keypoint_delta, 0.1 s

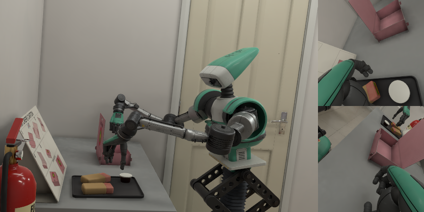R -187 436 2065, -1 100 5, 8 5 -100, 27, tips 16 17 106, 16 76 108, 6 43 75, -10 40 66, -22 39 60. L -134 417 1460, -1 100 0, 67 1 -74, 76, tips 15 -1 124, 23 -93 125, 6 -92 125, -10 -40 66, -22 -39 60. Base. Camera 498, 1 11 99, 99 -10 0

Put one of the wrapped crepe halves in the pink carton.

R514500507502501496501501505t500500501i500500500m500500500r500500500l500500500 L500500500502501496496501503t500500500i500500500m500500500r500500500l500500500 B513503500
